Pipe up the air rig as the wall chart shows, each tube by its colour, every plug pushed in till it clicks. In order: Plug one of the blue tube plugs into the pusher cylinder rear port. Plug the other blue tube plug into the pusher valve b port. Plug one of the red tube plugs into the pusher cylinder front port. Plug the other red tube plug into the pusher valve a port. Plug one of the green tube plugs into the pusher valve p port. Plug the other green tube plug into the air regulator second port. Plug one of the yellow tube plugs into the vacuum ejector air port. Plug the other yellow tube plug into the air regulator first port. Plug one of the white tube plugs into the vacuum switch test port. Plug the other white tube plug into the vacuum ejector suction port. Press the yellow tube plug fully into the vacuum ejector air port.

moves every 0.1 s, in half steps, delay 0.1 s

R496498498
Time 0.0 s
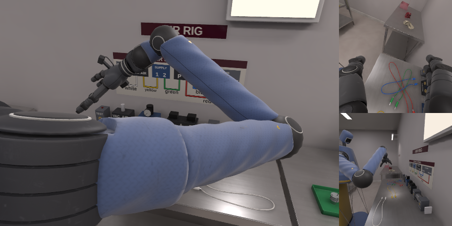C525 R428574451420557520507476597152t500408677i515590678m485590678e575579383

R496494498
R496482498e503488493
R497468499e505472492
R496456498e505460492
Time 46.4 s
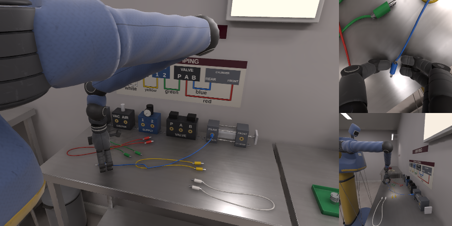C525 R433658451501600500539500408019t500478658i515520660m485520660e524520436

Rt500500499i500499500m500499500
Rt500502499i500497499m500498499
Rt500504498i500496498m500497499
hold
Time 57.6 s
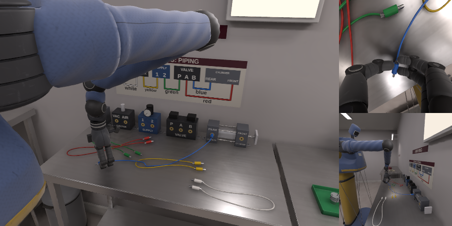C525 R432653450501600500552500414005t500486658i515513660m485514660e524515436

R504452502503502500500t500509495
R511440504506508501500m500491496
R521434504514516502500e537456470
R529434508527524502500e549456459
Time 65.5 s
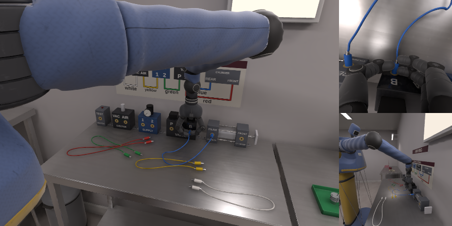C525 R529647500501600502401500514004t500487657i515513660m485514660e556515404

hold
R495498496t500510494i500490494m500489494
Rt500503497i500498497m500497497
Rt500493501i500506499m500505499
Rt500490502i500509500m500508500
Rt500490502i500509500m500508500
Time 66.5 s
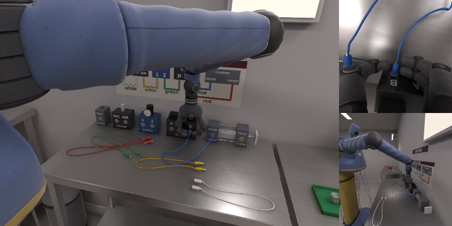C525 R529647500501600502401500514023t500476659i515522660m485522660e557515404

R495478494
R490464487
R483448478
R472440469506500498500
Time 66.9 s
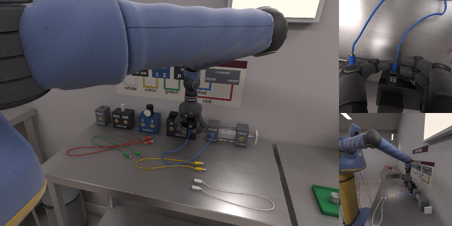C525 R528642498501600502401500514023t500477659i515522660m485522660e558513402

R460442460517500492500
R452448459532500486500e538482437
R446460458543502480500e539492431
R438470464548502481500e533510438
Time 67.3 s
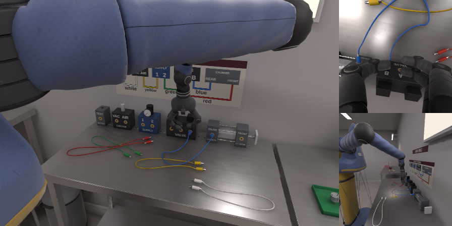C525 R520631490509598520401506515023t500477659i515522660m485522660e565507391

R430478473552502483500e524522452
R419488485547502490500e512530479
R404498499538500497500e499536508
R398510521522500503500e478534544
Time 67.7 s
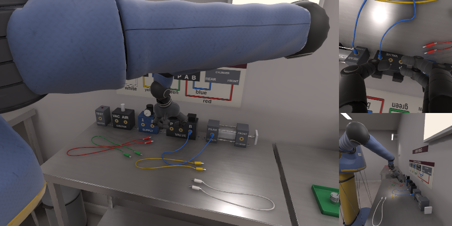C525 R504627486519583552403510520023t500477659i515522660m485522660e569510383

R399526542503502508500e453524585
R412542556491504504500
R433552557492506496500
R455556546498506491500
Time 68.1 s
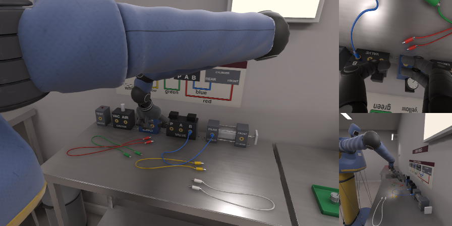C525 R485634496518583553403507522023t500477659i515522660m485522660e559515401

R473554530504504492500
R486546515505502494500e475536526
R494538505505500496500e488524511
R496526501
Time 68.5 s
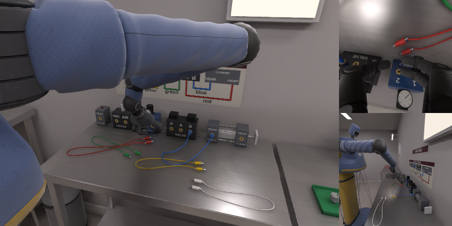C525 R480646503524581554404512525023t500477659i515522660m485522660e548523414

R497516500
R499506498
R499500498
hold
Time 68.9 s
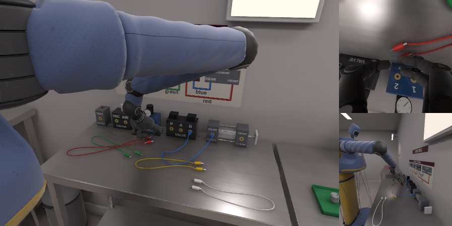C525 R479649503524580554404512525023t500477659i515522660m485522660e547526415

R497498500
hold
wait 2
R499508496
R498518494
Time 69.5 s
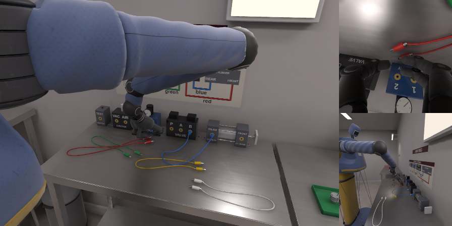C525 R480650503524580554404512525023t500477659i515522660m485522660e547526415

R498520494
R498516497
R496510498
R496504498
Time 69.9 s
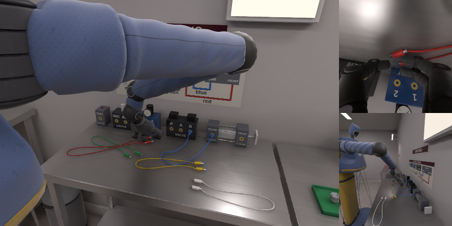C525 R480654503524580554404512525023t500477659i515522660m485522660e547529415

R500500493
R502500486
R504500479
R504500475e507498490
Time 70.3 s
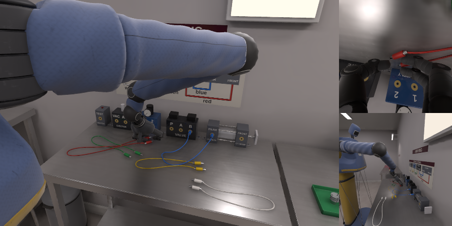C525 R480654501524580554404512525022t500477659i515521660m485522660e547529414

R504500472
R502498473
R502498473
R502500476
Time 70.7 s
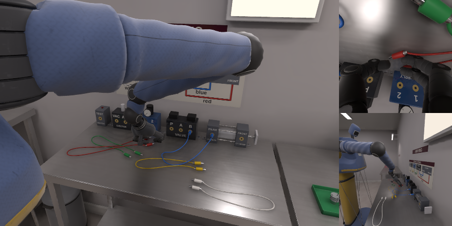C525 R481654496524580554404512525022t500477659i515521660m485522660e550529411

R502500479
R501498482i500501501
R500492490
R499484498
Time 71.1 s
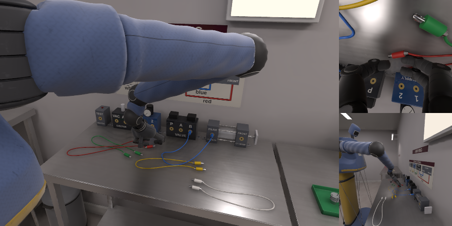C525 R482654492524581554404512525022t500477659i515522660m485522660e552529409

R497474502
R495470504e501482502
R497476502
R496486501
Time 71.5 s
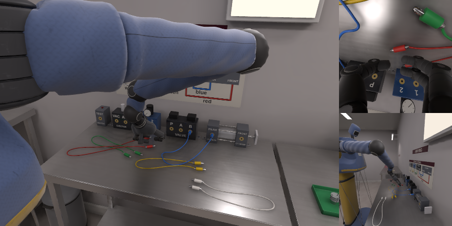C525 R482650493524580554404512525023t500477659i515522661m485522660e552526409

R497492500500502500500
hold
hold
hold
R496486498
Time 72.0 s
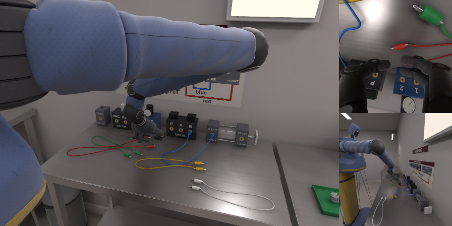C525 R482649493524580554404512526023t500477659i515522661m485522660e552525410

R495474496
R494468492496506505500
R492468489492514513500
R486474485490524523500
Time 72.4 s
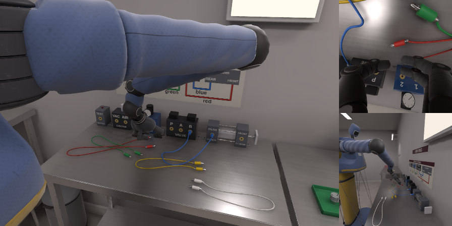C525 R482645492524581553404510527023t500477659i515522661m485522660e552523409

R485484484488532531500e514492485
R486496485486540535500e514500485
R486504485484544535500e507508490
R489512488477546532500
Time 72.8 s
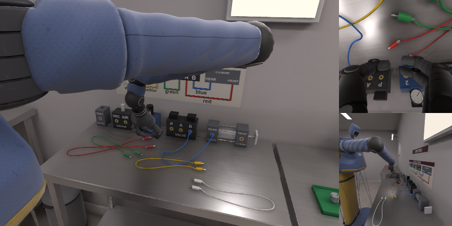C525 R479642489516590542413493548023t500477659i515522661m485522660e554522407

R491516492472546529500
R494516495467540522500
R494514499469534518500
R496512501471528514500
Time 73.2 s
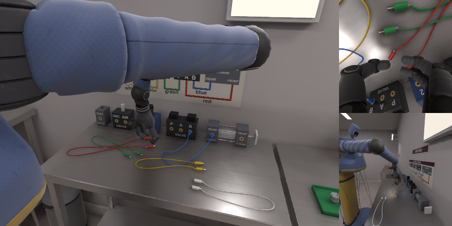C525 R477646486506598519436489576023t500477659i515522661m485522660e552524409

R497512500476522511500
R499514498485516506500
R498514497492508503500
R498512497e492504509
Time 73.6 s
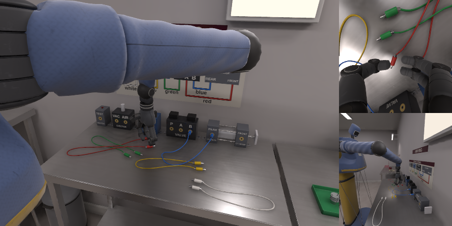C525 R477649486499600501451498587023t500477659i515522661m485522660e548528413

R497508500e493500508
R497502500500500500500e497506502
hold
R499498498
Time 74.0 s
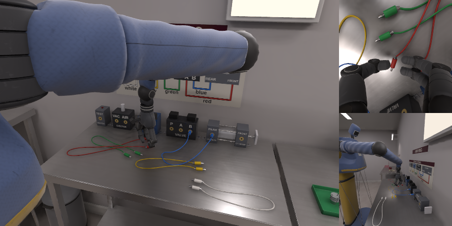C525 R477652486499600500452500588023t500477659i515522661m485522660e547528414

hold
hold
hold
R496510498500504500500
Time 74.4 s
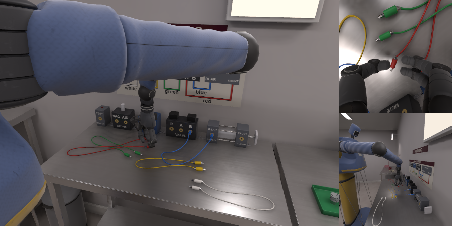C525 R477652486498600500452499588023t500477659i515522661m485522660e547528414

R498522497499506498500
R498524497
R497518500
R499512498
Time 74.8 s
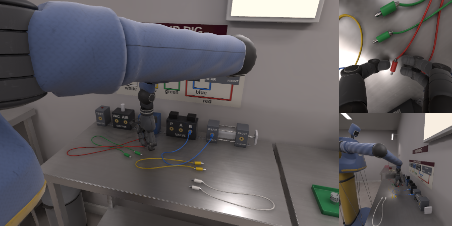C525 R477657486499600499455500589023t500477659i515522661m485522660e546531415

R498508497
R498504497
R498504497
Rm500499501
